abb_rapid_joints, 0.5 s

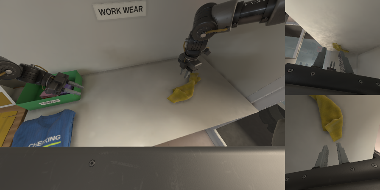R joints 120 24 -127 102 -67 16 46, 550 -255 259, 7 -12 -99, -89 -45 -1, 24. L joints 103 74 -117 102 -44 45 40, 450 360 232, 0 -79 -61, 100 0 0, 34. Torso joints 766. Base. Head 0 56. Camera 121 0 669, 56 0 -83, 0 -100 0
T_ROB_R: MoveAbsJ [119.6,24.2,-127.4,101.8,-66.5,15.9,45.6], vmax, fine, tool0;
T_ROB_R: g_MoveTo 24.0;
T_ROB_L: MoveAbsJ [103.2,74.1,-117.4,102.1,-44.1,45.0,40.2], vmax, fine, tool0;
T_ROB_L: g_MoveTo 34.3;
Set_torso [765.7];
Set_base [0.0,0.0,0.0];
Set_head [-0.1,56.0];

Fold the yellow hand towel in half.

T_ROB_R: MoveAbsJ [111.9,22.8,-126.9,100.2,-64.2,11.8,26.3], vmax, fine, tool0;
T_ROB_R: g_MoveTo 28.0;
T_ROB_L: MoveAbsJ [103.2,74.1,-117.4,102.1,-44.1,45.0,40.3], vmax, fine, tool0;
